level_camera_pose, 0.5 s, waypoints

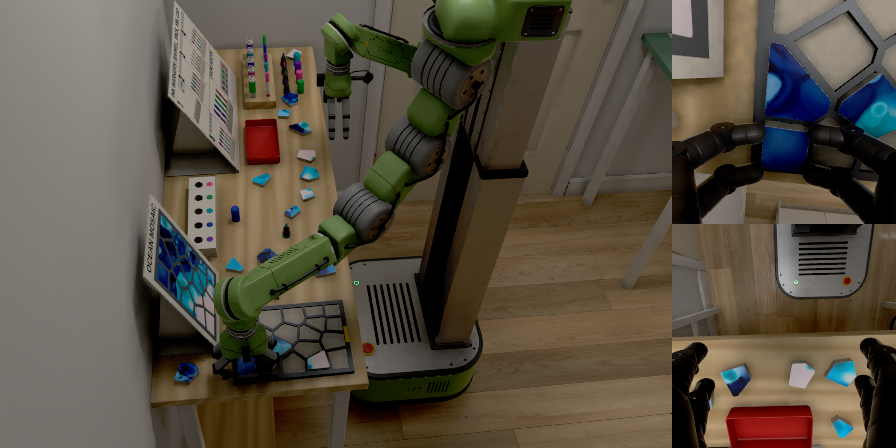R 49 1181 1421, 0 100 0, 11 0 -99, 126, tips 18 -74 146, 18 74 147, -18 74 147, -18 -74 147. L -133 1286 726, 0 100 0, 97 0 22, 31, tips 19 25 130, 18 -22 130, -18 -24 131, -18 24 130. Base. Camera 1302, 3 75 66, 100 -4 0
R512795605500600500511500401126t500500500i500500500m500500500r500500500 L467821431500600500597500522031t500500500i500500500m500500500r500500500 B500500500

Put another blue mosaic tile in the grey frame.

Ri500499500m500499500r500501500 L467822431500600500597500522035t500502500i500498500m500498500r500501500
